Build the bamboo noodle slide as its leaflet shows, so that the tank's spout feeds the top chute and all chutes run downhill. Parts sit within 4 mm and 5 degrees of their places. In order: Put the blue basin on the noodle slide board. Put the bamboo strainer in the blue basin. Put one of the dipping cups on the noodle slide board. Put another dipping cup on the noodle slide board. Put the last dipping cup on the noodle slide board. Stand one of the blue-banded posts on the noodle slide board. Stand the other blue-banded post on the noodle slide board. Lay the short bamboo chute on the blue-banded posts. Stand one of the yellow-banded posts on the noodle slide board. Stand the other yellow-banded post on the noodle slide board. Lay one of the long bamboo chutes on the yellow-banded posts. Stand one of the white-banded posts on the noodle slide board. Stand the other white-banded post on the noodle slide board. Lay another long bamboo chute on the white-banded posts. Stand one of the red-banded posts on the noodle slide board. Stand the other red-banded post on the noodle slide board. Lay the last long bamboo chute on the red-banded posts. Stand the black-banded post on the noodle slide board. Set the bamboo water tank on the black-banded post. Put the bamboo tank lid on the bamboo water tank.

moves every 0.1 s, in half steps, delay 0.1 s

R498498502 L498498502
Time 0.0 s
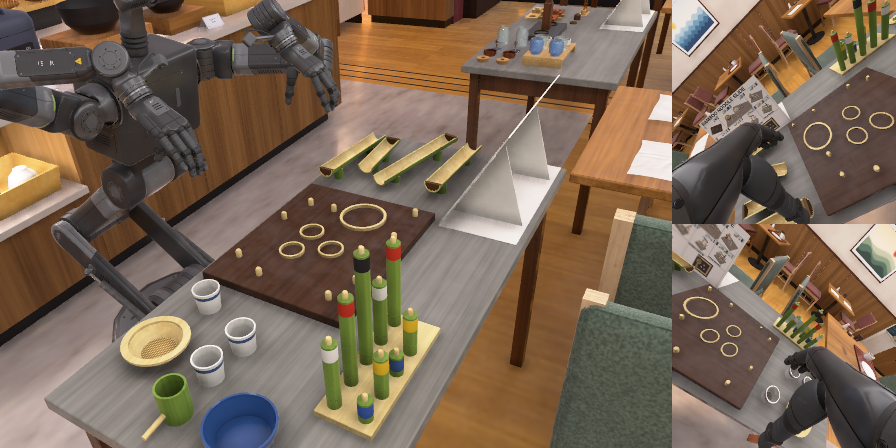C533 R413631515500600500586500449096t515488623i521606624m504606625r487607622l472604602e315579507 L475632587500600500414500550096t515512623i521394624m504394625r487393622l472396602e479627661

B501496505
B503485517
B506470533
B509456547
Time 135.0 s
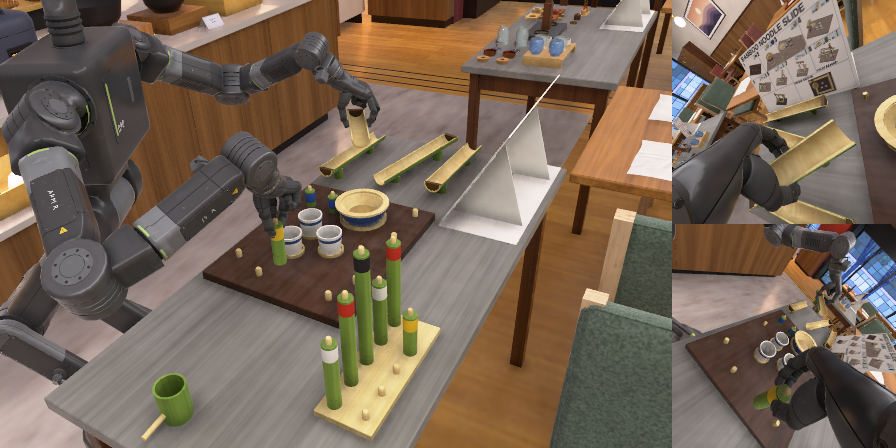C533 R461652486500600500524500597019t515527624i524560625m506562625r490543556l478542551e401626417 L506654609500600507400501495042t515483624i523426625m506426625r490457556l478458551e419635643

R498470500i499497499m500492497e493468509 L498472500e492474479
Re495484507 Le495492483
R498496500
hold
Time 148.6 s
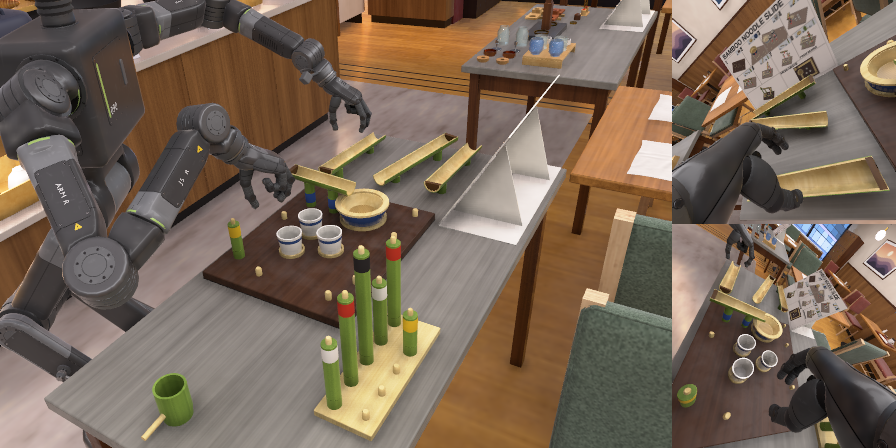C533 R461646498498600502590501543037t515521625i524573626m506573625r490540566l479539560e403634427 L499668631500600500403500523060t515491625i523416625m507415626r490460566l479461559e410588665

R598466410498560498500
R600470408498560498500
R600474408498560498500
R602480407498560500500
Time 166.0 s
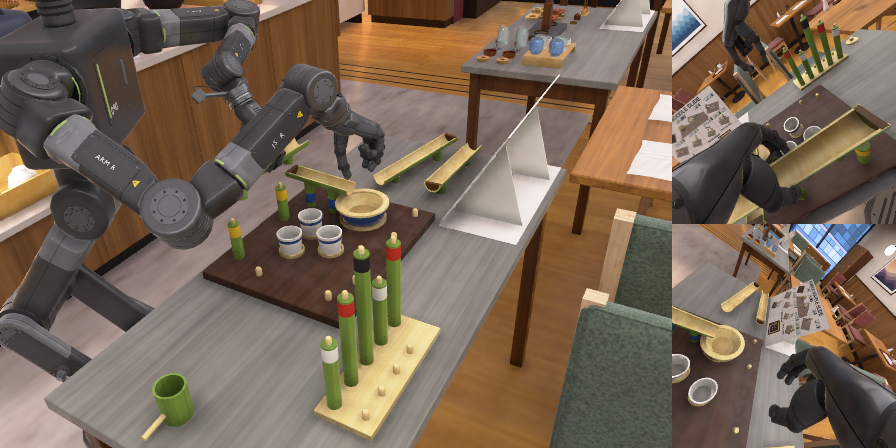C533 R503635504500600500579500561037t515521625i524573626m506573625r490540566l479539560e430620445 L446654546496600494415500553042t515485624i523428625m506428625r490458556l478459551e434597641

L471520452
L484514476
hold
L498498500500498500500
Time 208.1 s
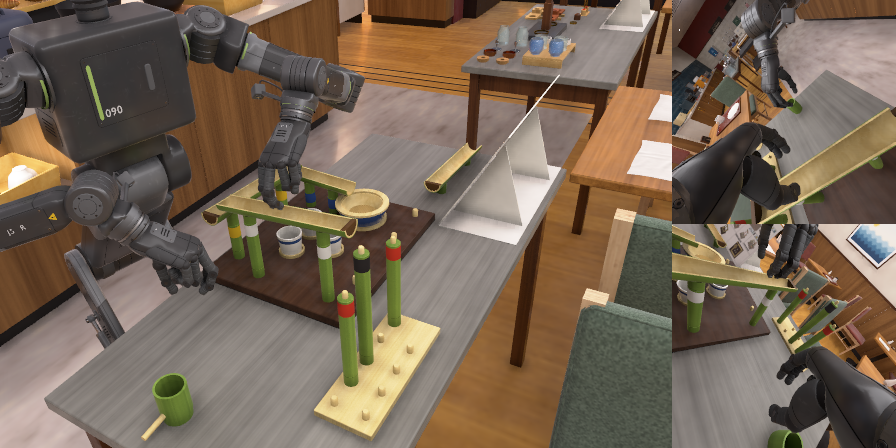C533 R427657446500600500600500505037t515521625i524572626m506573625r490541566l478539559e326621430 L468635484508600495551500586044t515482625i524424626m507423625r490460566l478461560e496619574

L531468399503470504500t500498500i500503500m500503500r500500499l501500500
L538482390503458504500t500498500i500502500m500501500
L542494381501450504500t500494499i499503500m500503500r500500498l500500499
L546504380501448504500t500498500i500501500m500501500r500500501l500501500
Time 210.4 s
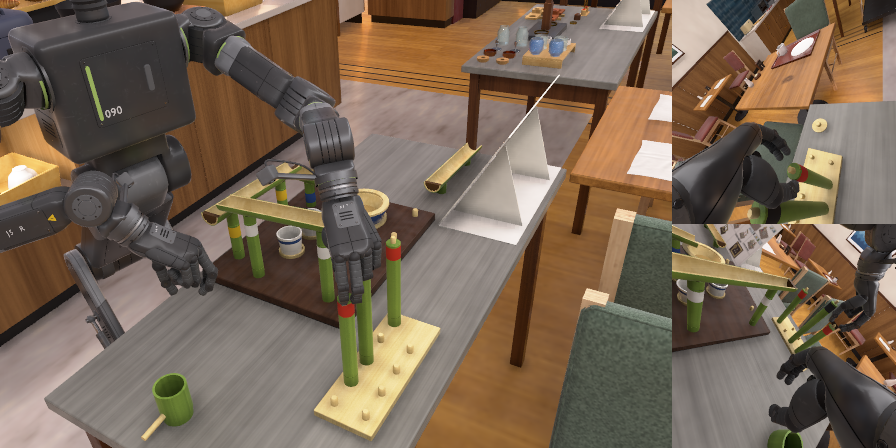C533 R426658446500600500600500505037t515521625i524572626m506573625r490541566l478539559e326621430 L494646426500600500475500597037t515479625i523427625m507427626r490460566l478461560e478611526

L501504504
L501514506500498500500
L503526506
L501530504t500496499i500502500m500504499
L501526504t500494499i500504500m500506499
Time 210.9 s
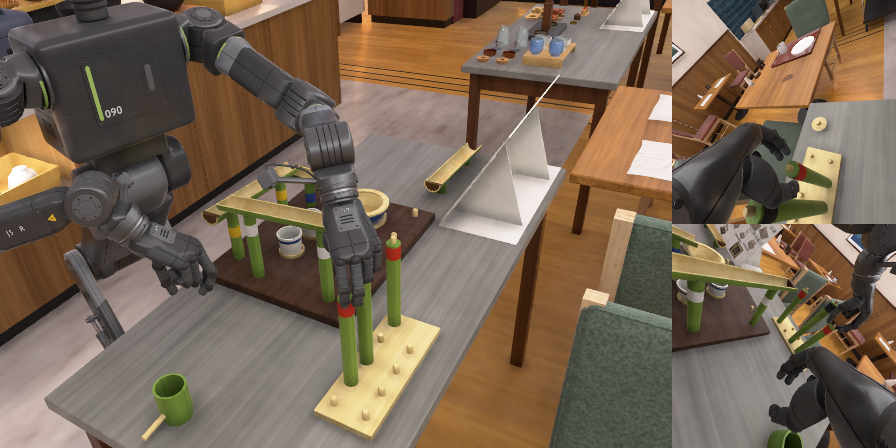C533 R426658446500600500600500505037t515521625i524572626m506573625r490541566l478539559e326621430 L495649426500600500474500597037t515479625i523427625m507427626r490460566l478461560e478613526

L498518502t500495500i500504500m500506500
Lt500497500i500504500m500505500
Lt500497500i500504500m500505500
Lt500497500i500504500m500505500
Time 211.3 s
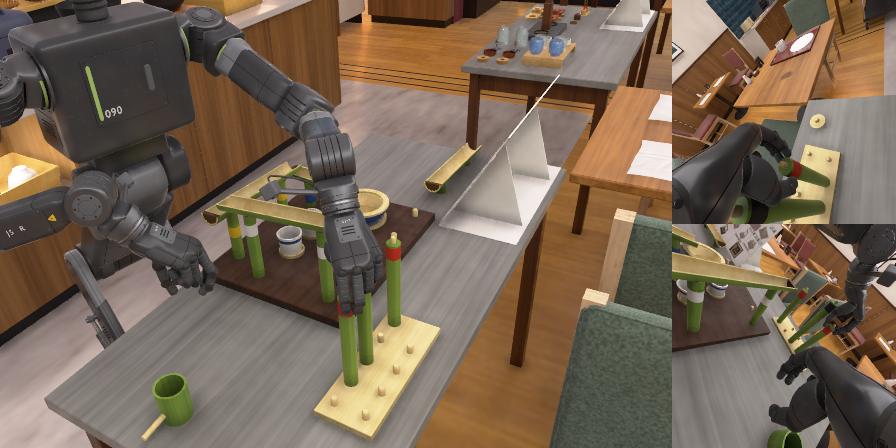C533 R426658446500600500600500505037t515521625i524572626m506573625r490541566l478539559e326621430 L495653426500600500474500597025t515473624i523432625m506435625r490460566l478461560e477614527

Lt500497500i500504500m500505500
Lt500501500i500504500m500500499
Li500502500m500499499
Lt500493499m500504499r500500499l500500499
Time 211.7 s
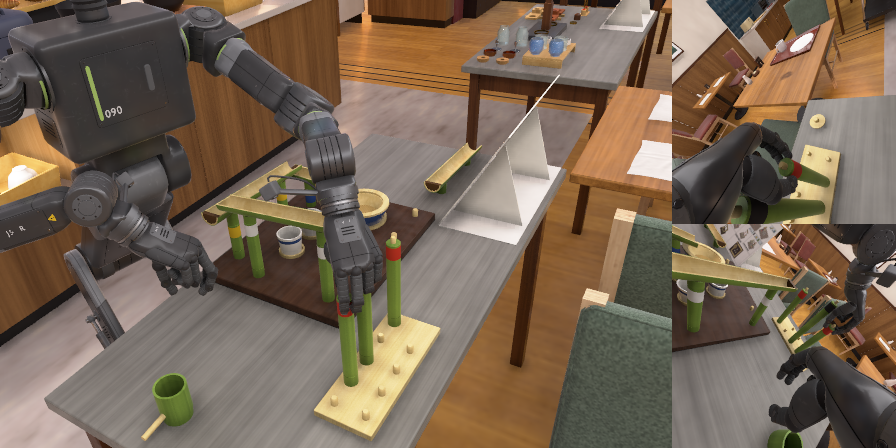C533 R426658446500600500600500505037t515521625i524572626m506573625r490541566l478539559e326621430 L494653426500600500474500597022t515474624i524436625m507437625r490460566l478461560e477614527

Lt501486497i500503499m499507499r500500497l501500497
Lt501490498i500502499m500505499
L501494504t501490498i499504499m500506498r500500497l501499497
L501474504t500490497i499505498r500500497l501500497
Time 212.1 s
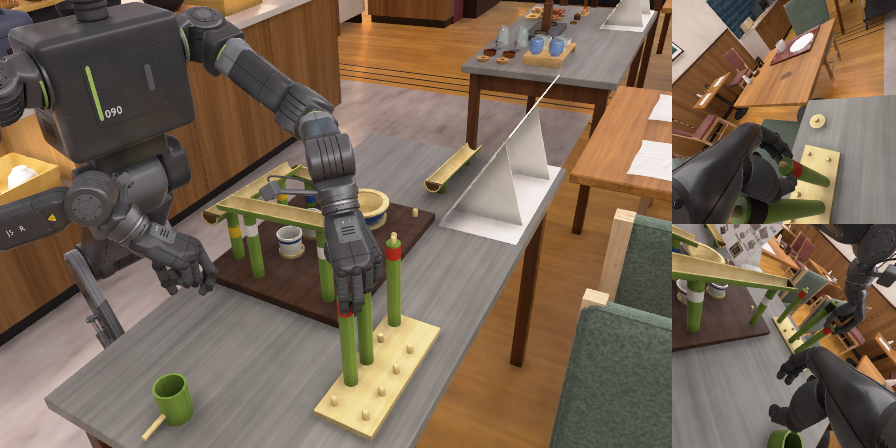C533 R426658446500600500600500505037t515521625i524572626m506573625r490541566l478539559e326621430 L495653426500600500474500597019t516471624i524436625m506438626r490460563l479461557e477614527

L501446504l500500498
L506414501498498500500t500489497m499506497r500500497l500500498e513454492
L518396501500494500500l500500498
L551404503500484500500t501487497i499506499m500507497r500499497l500499498
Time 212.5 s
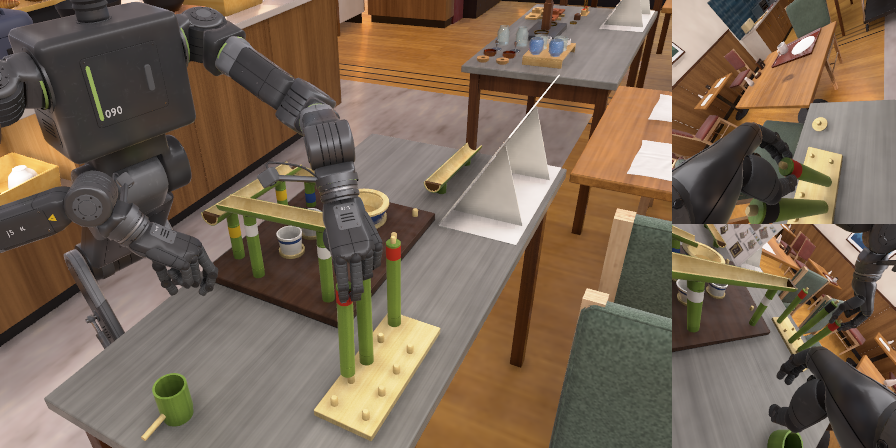C533 R426657446500600500600500505037t515521625i524572626m506573625r490541566l478539559e326621430 L495642426500600500474500596019t515471624i524436625m506439625r490460560l479460554e479607526

L581424510500476500500t501485496m500507497l500499498
L606458528500470500500i499507498r500499498
L612484552500468500500m499508497r500499498l500499499
L607504581500466500500l500499499
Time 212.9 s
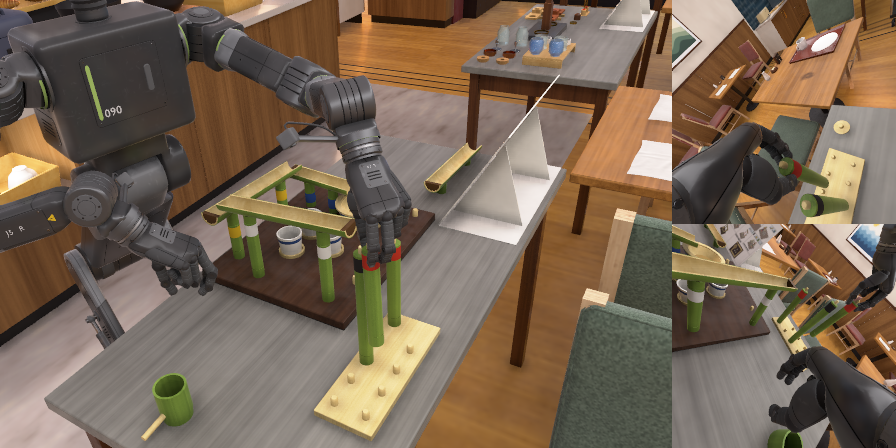C533 R426658446500600500600500505037t515521625i524572626m506573625r490541566l478539559e326621430 L508630428500600500462500592018t516471624i524436625m506439625r490459557l478459552e480599524

L589512602500468500500
L568516620500468500500r499498499e559542605
L551514629500468500500
L533512634500468500500
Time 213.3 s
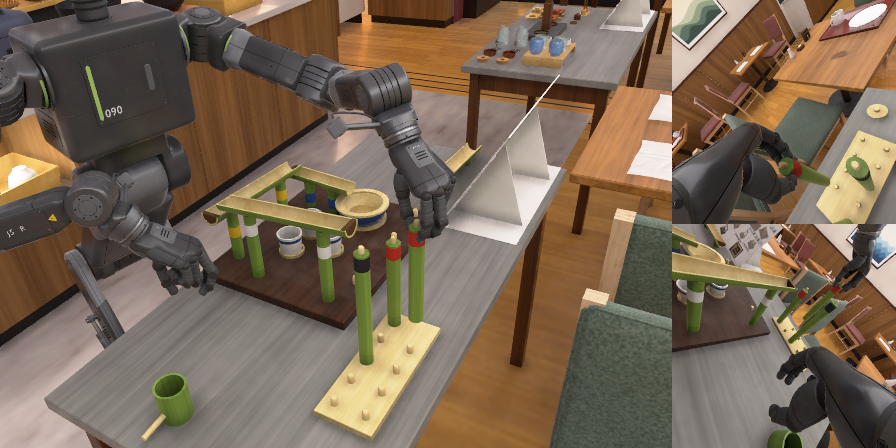C533 R427658446500600500600500505037t515521625i524572626m506573625r490541566l478539559e326621430 L526632445500600500442500582018t516471624i524436625m506439625r490458556l478458551e489603538

L522510636500468500500
L510510638500466500500
L502508638500468500500
L494506639502468502500
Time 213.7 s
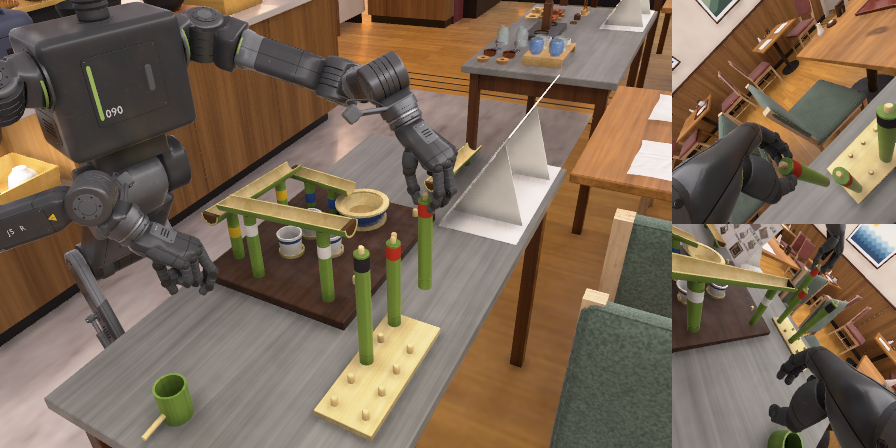C533 R427657446500600500600500505037t515521625i524572626m506573625r490541566l478539559e326621430 L531635474500600499424501565018t516471624i524436625m505439625r489457556l478458551e498612567

L489504636502468502500
L483504635502468502500e500498616
L479506638500466502500e495490621
L475510636500468502500
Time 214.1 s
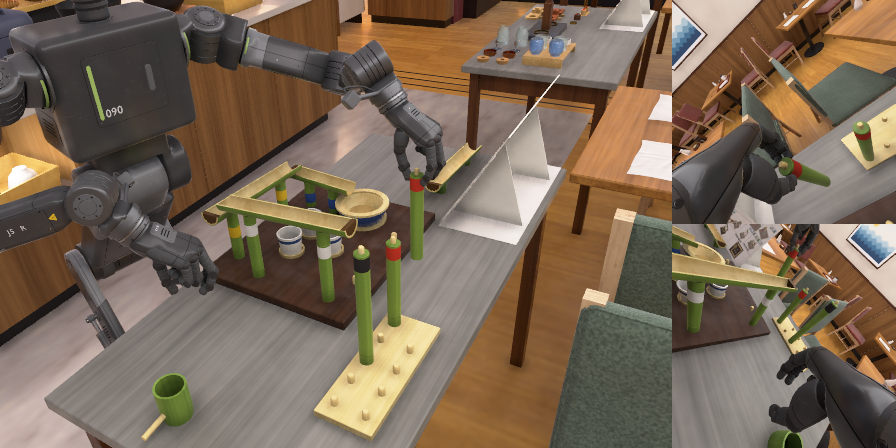C533 R427657446500600500600500505037t515521625i524572626m506573625r490541566l478539559e326621430 L529636500501600500412501548018t516471624i524436625m505439625r489457556l478458551e498613590

L472514631502468502500
L470518617502474502500
L472522598502478502500
L478530571
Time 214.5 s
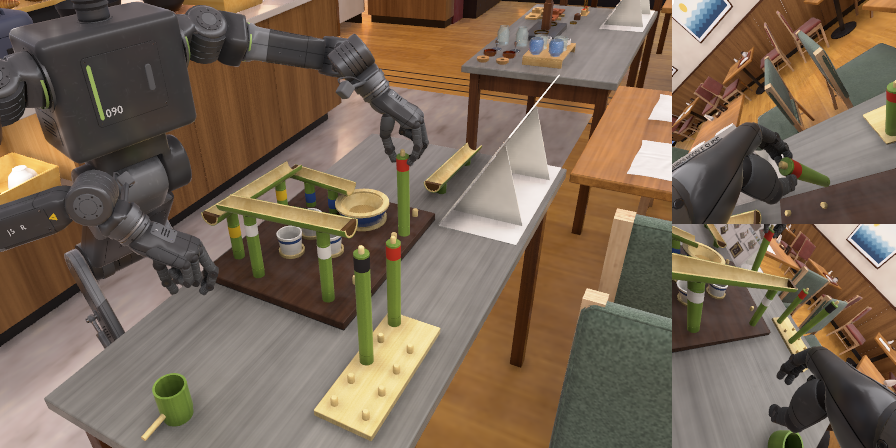C533 R427657446500600500600500505037t515521625i524572626m506573625r490541566l478539559e326621430 L525639523500600500405501530018t516471624i524436625m505439625r489457556l478458551e494608610

L485534545
L491522520
L497508507
hold
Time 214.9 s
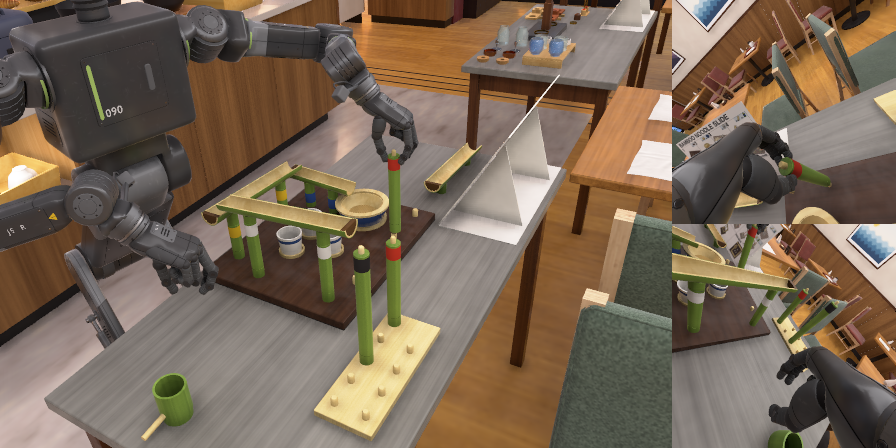C533 R427657446500600500600500505037t515521625i524572626m506573625r490541566l478539559e326621430 L522644532500600500404500527018t516471624i524436625m505439625r489457556l478458551e491606617

hold
hold
hold
hold
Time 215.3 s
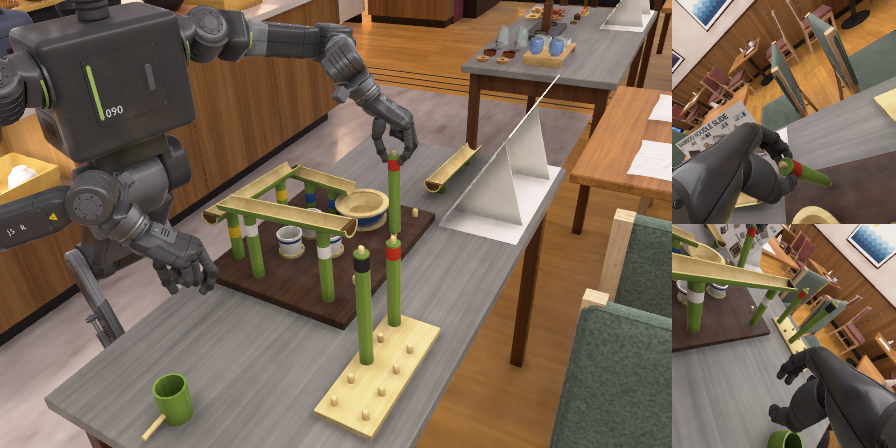C533 R427657446500600500600500505037t515521625i524572626m506573625r490541566l478539559e326621430 L522644532500600500404500527018t516471624i524436625m505439625r489457556l478458551e491606617

Lt500486495m501508496
L498498498
L497498496
hold
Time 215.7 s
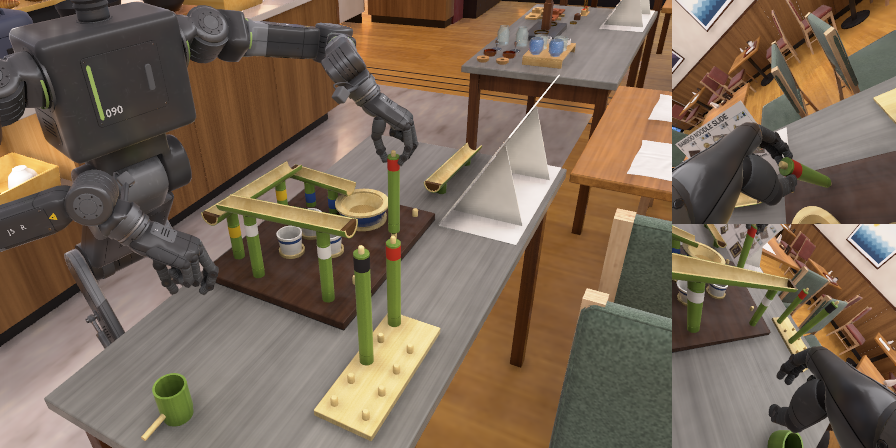C533 R427657446500600500600500505037t515521625i524572626m506573625r490541566l478539559e326621430 L522645531500600500404500527018t515471624i524437625m507439625r489457556l478458551e491606617

L498498498
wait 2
L498498500
L501498504
L501500506
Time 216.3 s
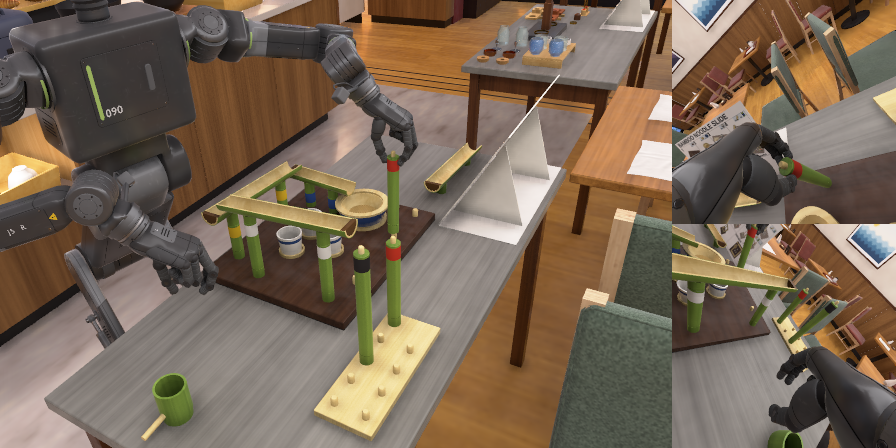C533 R427657446500600500600500505037t515521625i524572626m506573625r490541566l478539559e326621430 L522645531500600500404500527018t515471624i524437625m507439625r489457556l478458551e491606617

L501500504
L498502500
L498506498
L498510498
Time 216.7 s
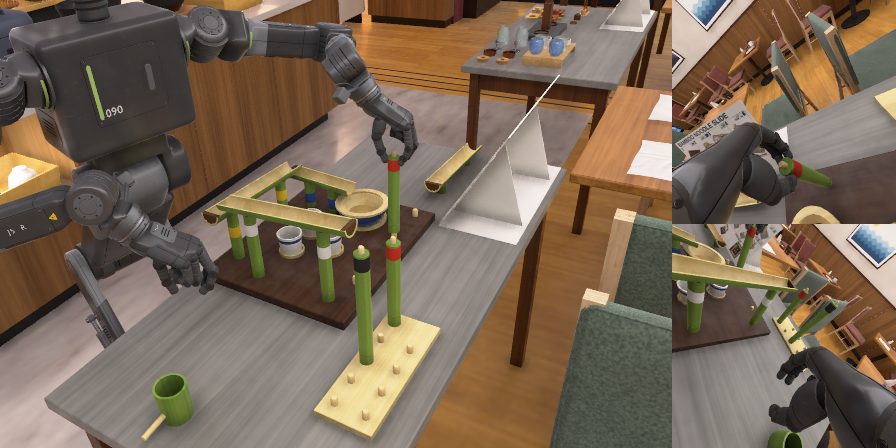C533 R427657446500600500600500505037t515521625i524572626m506573625r490541566l478539559e326621430 L523645532500600500404500527018t515471624i524437625m507439625r489457556l478458551e491606617

L498512500
L500510500
L500510500
L498510500
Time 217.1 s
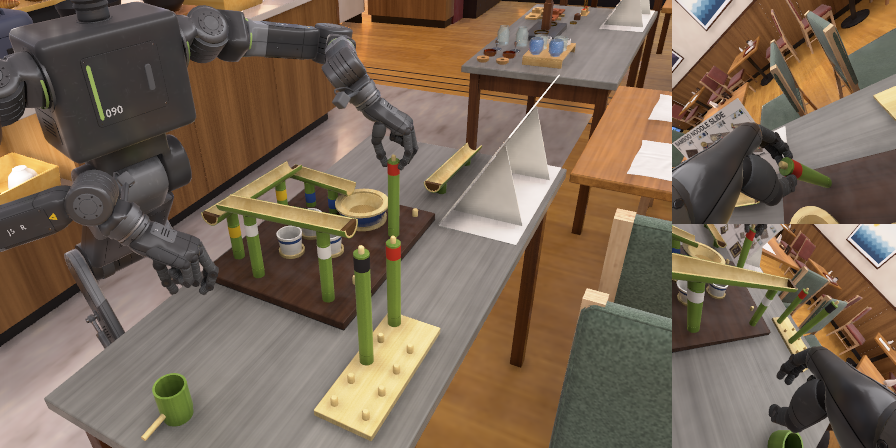C533 R427657446500600500600500505037t515521625i524572626m506573625r490541566l478539559e326621430 L523648532500600500404500527018t515471624i524437625m507439625r489457556l478458551e491607617

L496512499
L496510499500500498500
L495510497
L497508496502500498500
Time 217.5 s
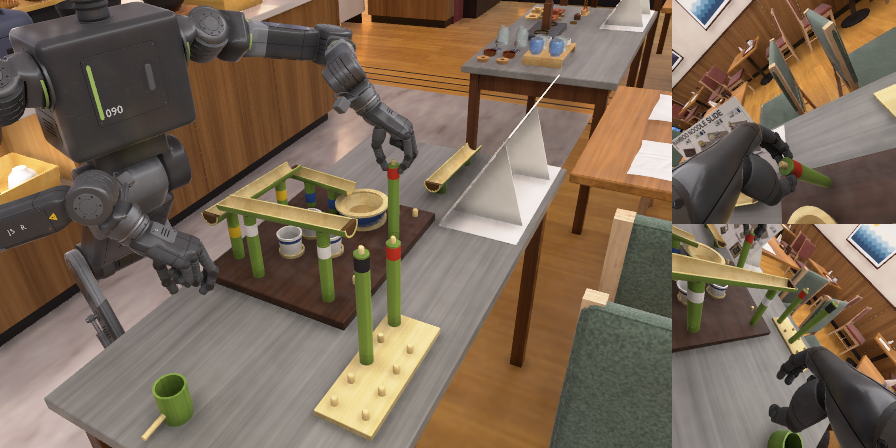C533 R427657446500600500600500505037t515521625i524572626m506573625r490541566l478539559e326621430 L522650532500600500404500527018t515471624i524437625m507439625r489457556l478458551e491607617

hold
L498500498
hold
hold
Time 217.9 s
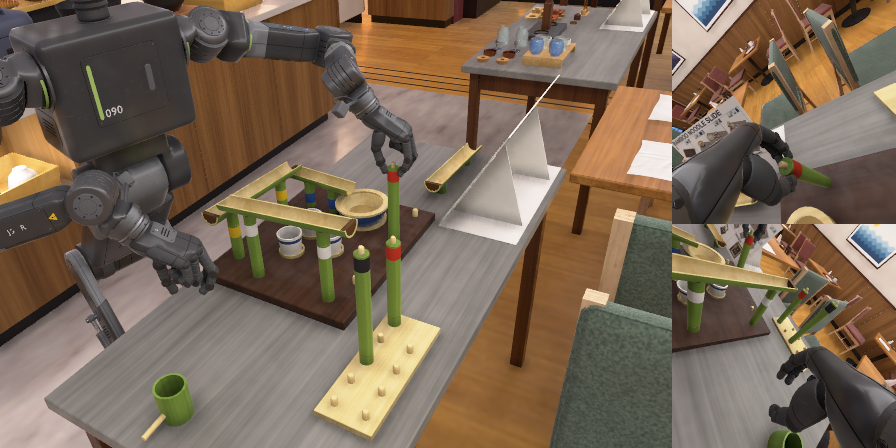C533 R427657446500600500600500505037t515521625i524572626m506573625r490541566l478539559e326621430 L522651531501600501404501526018t515471624i524437625m507439625r489457556l478458551e491608617

hold
Lt500490498i499504499m499505498
Lt500498500i500501500m500501500
Lt500501500i500499500m500499500
L500500500t500501500i500498500m501498500
Lt500502500i500498500m500498500
Lt500502500i500498500m500498500
Lm500498500
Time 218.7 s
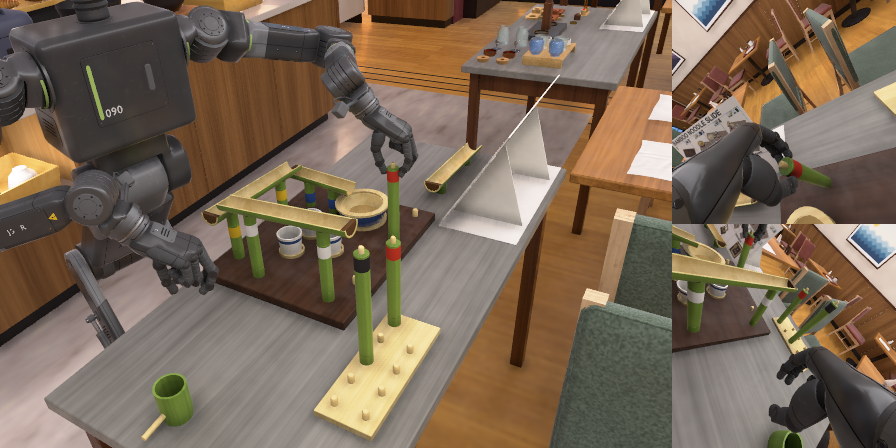C533 R427657446500600500600500505037t515521625i524572626m506573625r490541566l478539559e326621430 L522652531501600501404500527023t515474624i524434625m507437625r489457556l478458551e491608617

Li500499500m500495500r500502502l500501502
Li500499500r500501504l501502503
Li500499500r500502507l501502505
L498490500t500503500i500495500m499496500
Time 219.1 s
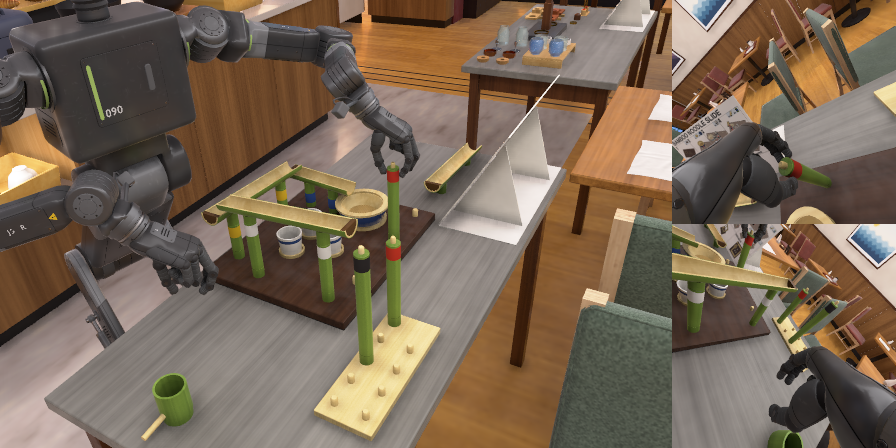C533 R427657446500600500600500505037t515521625i524572626m506573625r490541566l478539559e326621430 L522652531501600501404501527027t515475624i524433625m507432625r490458559l478460554e491608617

L498470500t500504500i500495500m499495500r500500504
L499442492500502500500r500500502l500500502
L497418470500512500500r500500502
L496412440500522500500r500500502l500500502
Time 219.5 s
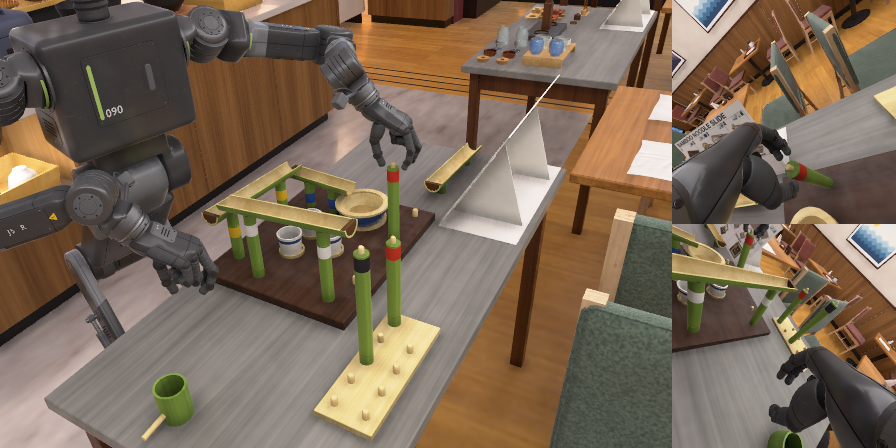C533 R427657446500600500600500505037t515521625i524572626m506573625r490541566l478539559e326621430 L522643530501600501404501529036t515479624i524428625m506427625r490459564l478461558e492607615

L494430406500528500500r500500502e531518409
L491454380500532500500l501500501
L488478362500534500500r500501501l501500501
L488494360500534500500
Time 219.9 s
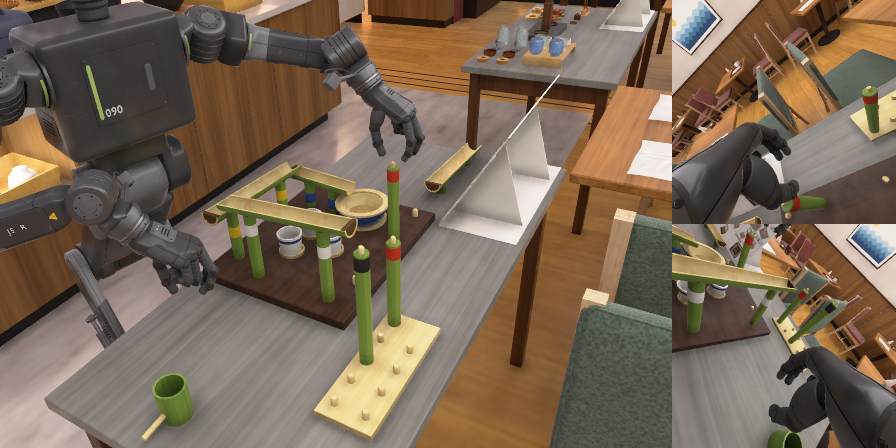C533 R427657446500600500600500505037t515521625i524572626m506573625r490541566l478539559e326621430 L521633509501600501412500547037t515479624i524428625m506427625r490459566l479461559e497611595

L486506362498534500500
L487514366498532500500
L487524366498532500500
L488532372498532500500
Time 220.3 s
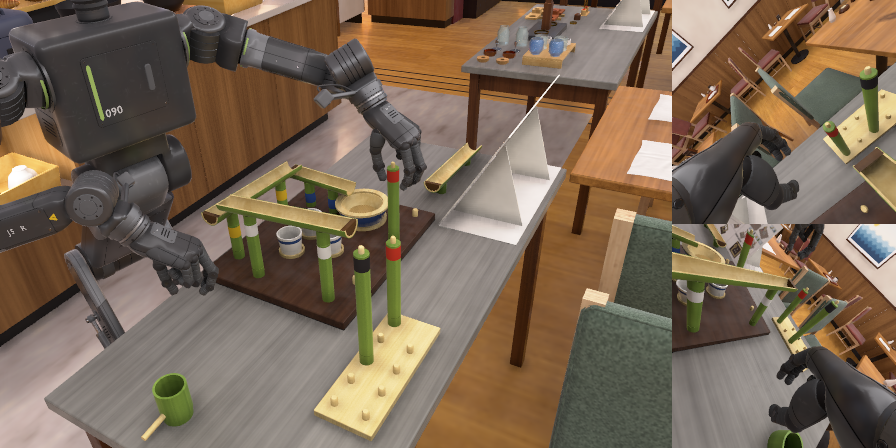C533 R427657446500600500600500505037t515521625i524572626m506573625r490541566l478539559e326621430 L519635483500600501424499565037t515479624i524428625m506427625r490460566l479461560e497615572

L488538386498528500500
L491540410498522498500
L493540438498514498500
L496536464
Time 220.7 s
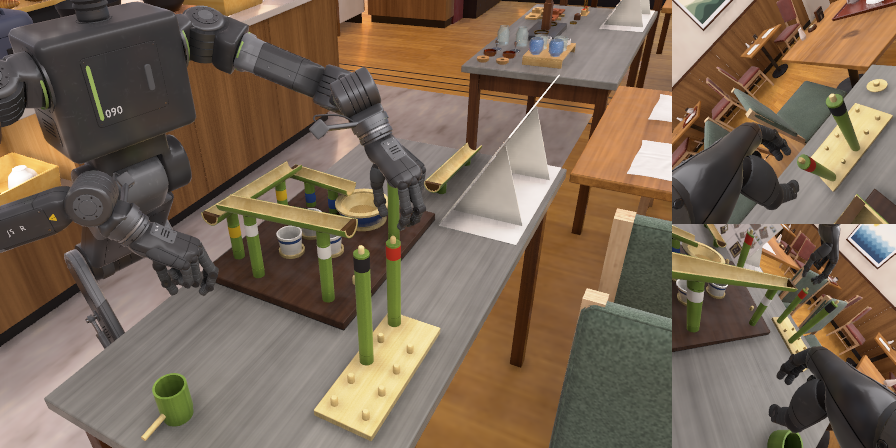C533 R427658446500600500600500505037t515521625i524572626m506573625r490541566l478539559e326621430 L517641465500600501435499576037t515479624i524428625m506427625r490460566l479461560e495616560

L500522486
L500508498
hold
hold
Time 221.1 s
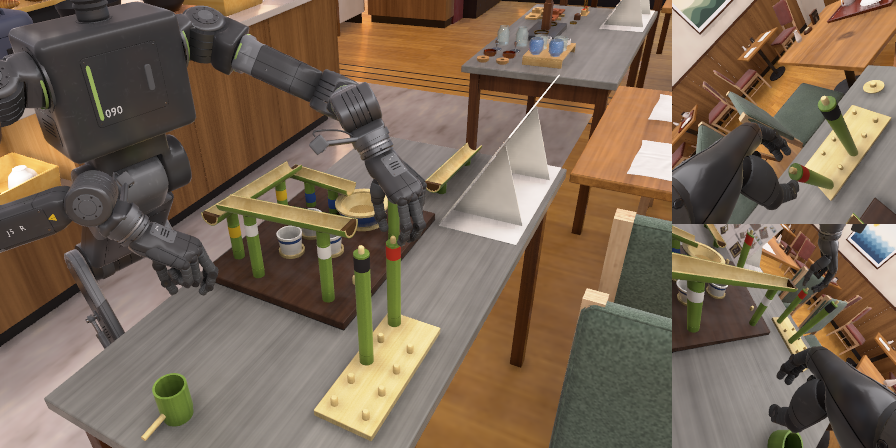C533 R427657446500600500600500505037t515521625i524572626m506573625r490541566l478539559e326621430 L517645462500600500436500577037t515479624i524428625m506427625r490460566l479461560e493617557

hold
hold
hold
L501498504
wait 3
